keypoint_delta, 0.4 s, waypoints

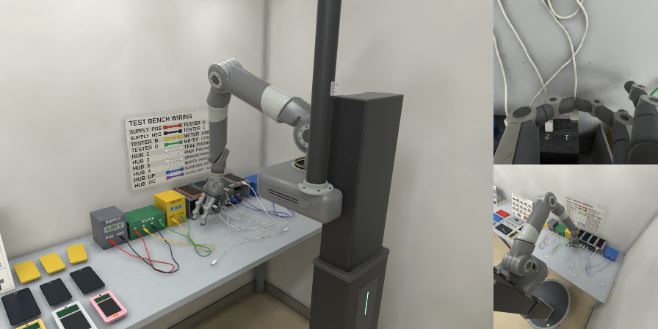R -134 678 1443, -6 100 3, -71 -2 -70, 0, tips 0 -12 159, 30 95 176, 0 7 161, -30 95 176. Base. Camera 721, 0 30 96, 100 -1 0

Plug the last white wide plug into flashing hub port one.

R492506524500500507492500501t500509494i500500500m500484490r500501500 B500500500
